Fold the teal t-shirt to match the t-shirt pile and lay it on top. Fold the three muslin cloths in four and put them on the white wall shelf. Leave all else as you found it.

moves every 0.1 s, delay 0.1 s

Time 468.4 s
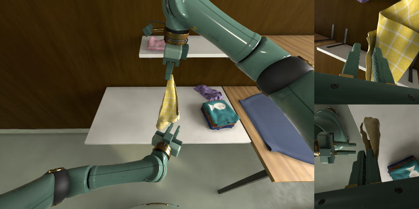C548 R510568346491600502515500599002e571541309 L522621328545518587411500546021e426606267 E500548

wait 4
L501500502501499500500
L502501505
L504501508502500499500
L506501510503501498500
L506502511504500498500
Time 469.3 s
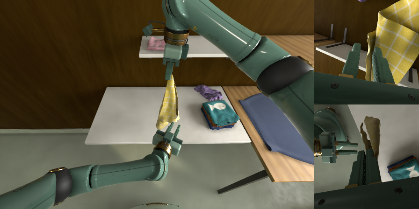C548 R510568346491600502515500599002e571541309 L523621331545515588411500545021e428606268 E500548

L506502512503500499500
L506501512502500499500
L506500512
L505501511501500500500
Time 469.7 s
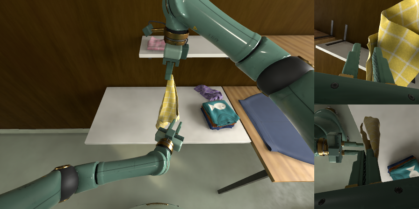C548 R510568346491600502515500599002e571541309 L526622336545511589411500545021e432605270 E500548

L505501510
L505500509
L504500507
L502500503
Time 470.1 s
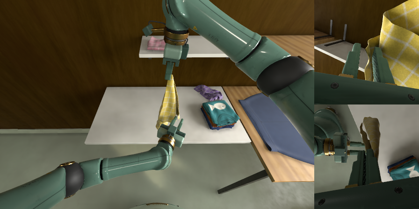C548 R510568346491600502515500599002e571541309 L528622340545510589411500545021e435605272 E500548

hold
hold
hold
hold
L501500501500500500491
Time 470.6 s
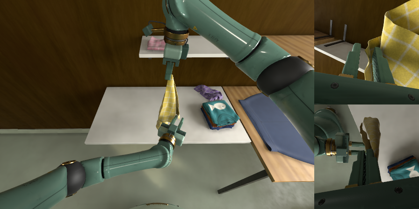C548 R510568346491600502515500599002e571541309 L528623341545511589411500546021e435605272 E500548

L501500502500500500479
L501499502
L501500501
hold
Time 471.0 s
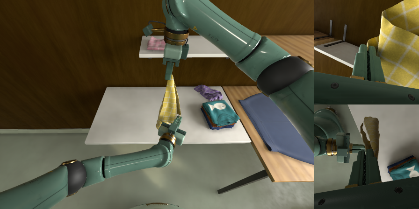C548 R510568346491600502515500599002e571541309 L529623342545511589411500546002e436604272 E500548

hold
hold
hold
hold
R500500499500503499500 L497498500499501500500
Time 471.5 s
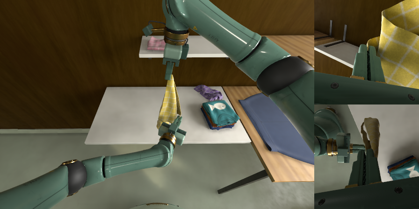C548 R510568346491600502515500599002e571541309 L529623342545511589411500546002e436604272 E500548

R500500499499507499500 L495497500498503501500
R501500500499512499500 L492494500497506502500
R501501500499515498500 L491494500496508503500
R502502500499517498500 L490493500495509503500
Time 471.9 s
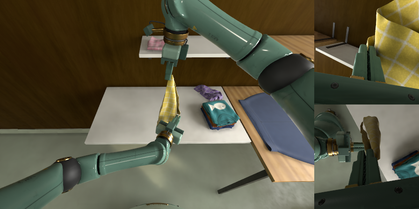C548 R510568346493600502530500595002e571539309 L526621342551515584415499552002e429602275 E500548

R502502500499517498500 L489493500495509503500
R502501500499518498500 L489493500495509503500
R502502500499517498500 L489494501496508504500
R503502500499517498500 L488493501496508504500
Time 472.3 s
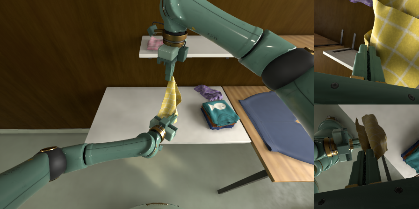C548 R511569346496600501550501587002e572537309 L522619342559523577421500561002e421597280 E500548

R504502500498517498500 L488493500495509503500
R503502500498518498500 L489493501495509503500
R503502500499518498500 L489493501495508504500
R503503500499517498500 L488493501496507505500
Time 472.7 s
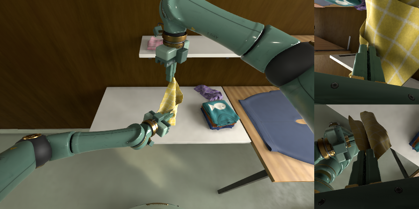C548 R512570346500600500572501569002e572533308 L517616342567531567430500571002e411585287 E500548

R504504500499517499500 L487493501496507506500e485465518
R504504500499517500500 L488493501496508506500e488456522
R505504500499517500500 L489492501496508506500e493443527
R506505500499517500500 L488493502496507507500e499436527
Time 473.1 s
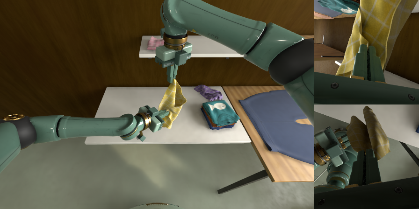C548 R514572346500600498587501549002e573532308 L512613342571540558438498578002e406568295 E500548

R506505500499518500500 L486493502495507507500e503435523
R506505500499517499500 L486493502495507507500e505441516
R505505500498517499500 L486493503496507507500e507447511
R506506500499517500500 L487493503496507507500e508455507
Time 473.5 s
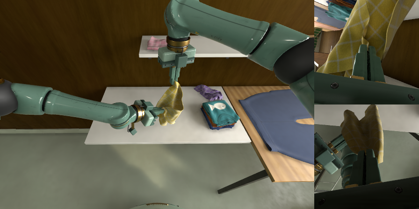C548 R516574347500600496596501526002e575531308 L506611343572550548446498584002e407544302 E500548

R506506500499518500500 L487493503495507507500e507459504
R506506500499518500500 L488493502495507507500e506464502
R506506500499518499500 L487493501496507506500e506468500
R506506500499517499500 L487493501496507506500e505474499
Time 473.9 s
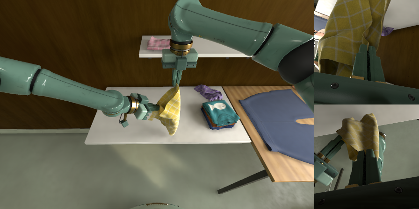C548 R519577347499600495600501500002e577531307 L500608344571559537454499589002e409529303 E500548

R506506500499517500500 L487493502496507507500
R506506500499517500500 L487494502496507507500
R506505500499517500500 L488493502497507508500
R506506499499517500500 L488493501498506509500
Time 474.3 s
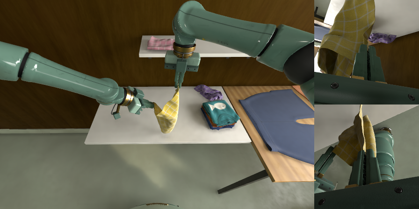C548 R521580347498600493597500476002e580531307 L495605344568568527464499593002e411520302 E500548

R506506499499517500500 L488493501499505509500
R506507499499517501500 L488494501499505509500e506482497
R506507500499518501500 L488494502499505509500e504486497
R506507500500518501500 L487494502499505510500e503488497
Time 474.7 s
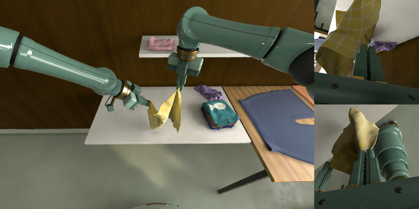C548 R523583347495600493588501452002e583532306 L490603345561577521471497596002e413513301 E500548

R506507500500517500500 L487494501499505510500e503489497
R506506500499517500500 L488493501499505509500e503490497
R506506499499517500500 L488493501499505509500e502493498
R506506499500517501500 L488493501499506509500e500495498
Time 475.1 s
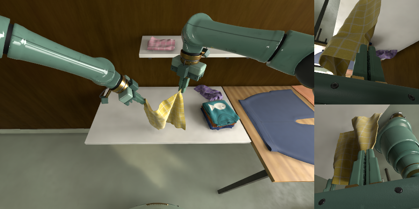C548 R526586347493600493573500432002e586532305 L484601346551584516478494598002e414509299 E500548

R506506500500518501500 L488493502499505510500e499496498
R506507500499518500500 L489495501499505510500e500498499
R505506500499517500500 L489494501500505509500e501497499
R505505500501517501500 L489494501500505509500e502496499
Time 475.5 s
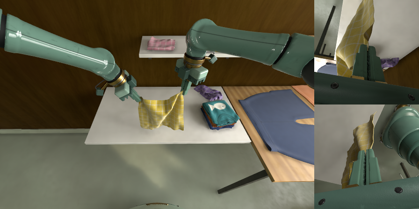C548 R528589347491599495554500416002e589532304 L480599347540591512487493599002e414508299 E500548

R505505499503517502500 L489494501501504509500e503495499
R505505499504516502500 L490495501502503509500e504493498
R504505500505516503500 L490495501503503509500e505492498
R503505500505516503500 L490495501503502508500e505492498
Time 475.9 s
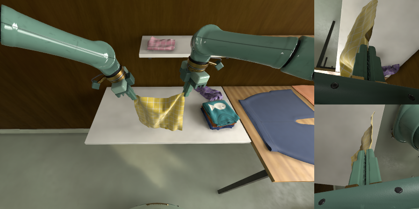C548 R530591348488599502532506406002e594532302 L475597347529595512493489599002e415505298 E500548

R504505500505516503500 L490494501503502508500e504491497
R504505499505516502500 L491495500503503509500e505493498
R504504499506516502500 L491495501503503509500e505493498
R503503500505513502500 L493496501503502507500e503496499
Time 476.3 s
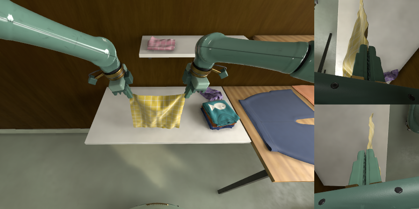C548 R532593348486598512512513402002e598533300 L472595348519597515498485599002e416503297 E500548

R502502500503509502500 L495497500502501505500e500498499
R501501500501505501500 L497498500e499499499
Le500500500
hold
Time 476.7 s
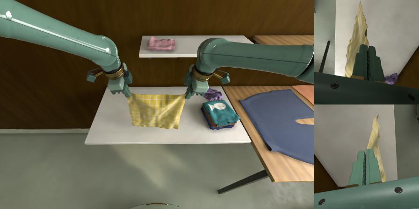C548 R532594348486598517500517401002e600533298 L470594348514598517500483598002e417502297 E500548

hold
hold
hold
hold
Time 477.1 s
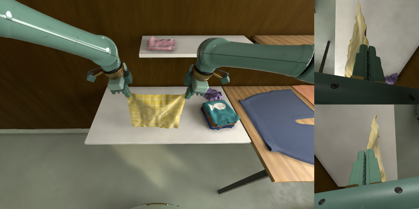C548 R532594348486598517500517401002e600533298 L470594348514598517500483598002e417502297 E500548

hold
hold
hold
hold
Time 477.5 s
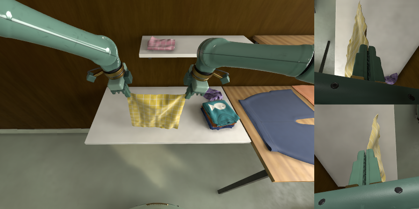C548 R532594348486598517500517401002e600533298 L470594348514598517500483598002e417502297 E500548

R506500494501500500500 L505500494e500500500
R513501489 L512501489e500502501
R521503483501501500500 L520503482501501500500e502504503
R524504479 L524505479e503506504
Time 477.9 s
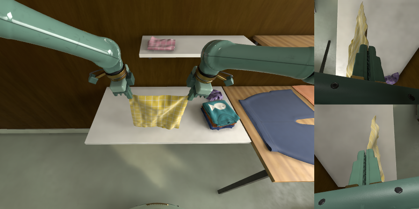C548 R537595344486597518500519402002e606533295 L474595344514597518500482598002e418503297 E500548

R524505478501500500500 L523506478501500500500e506506505
R522506479 L521506479501500500500e505507505
R518507480501500499500 L518507480e504507505
R514508481 L514508481501500499500e502510505
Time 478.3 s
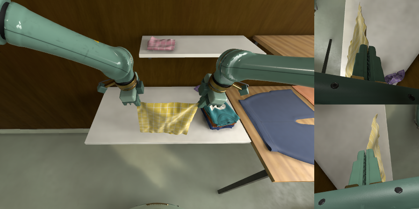C548 R546597336486597520500520402002e615535287 L483597336514597519501481598002e420505300 E500548

R509508482501500500500 L509508482502500499500e499510504
R504509483501500500500 L504509483e498506502
R501509483501500500500 L502510483501501500500e498509503
R500511482501500500500 L500512483501500500500e496511503
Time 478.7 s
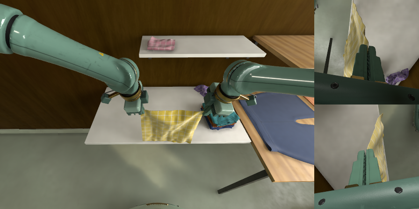C548 R549601329486597522500522402002e619536283 L485601329514597521501479598002e419509301 E500548

R500513484502500500500 L500513485502500500500e497510503
R500514487502500500500 L500514487502500500500e502510504
R500513493502500500500 L500513492502500500500
R500513497502500500500 L500513497502500500500
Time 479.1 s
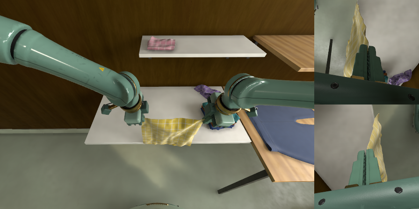C548 R549607324487596524500524403002e621540281 L485607324514596524500476597002e419513302 E500548

R499513500502500500500 L499513500503500500500
R500511502503500500500 L500512502503500500500
R500509503503500500500 L500509503503500500500
R500506505503500500500 L500506506e496511502
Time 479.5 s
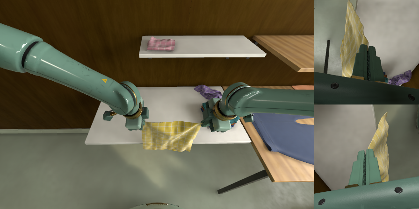C548 R549612324487595527500528404002e621543281 L486612324514595527500473596002e420516304 E500548

R500503510503500500500 L499503510503500500500e494515502
R500502515503500500500 L499502515503500500500e495514502
R500500520503500500500 L499500520503500500500
R500502522503500500500 L500502522503500500500
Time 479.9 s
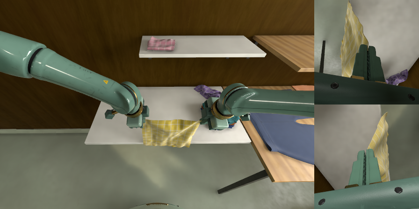C548 R549613330487594531500531405002e620544282 L485613330514594530500469595002e418521305 E500548

R500501523503500500500 L500501523503500500500
R500502522504500500500 L500502523504500500500
R500504521505500500500 L500504521505500500500
R500507519507500500500 L500506519507500500500
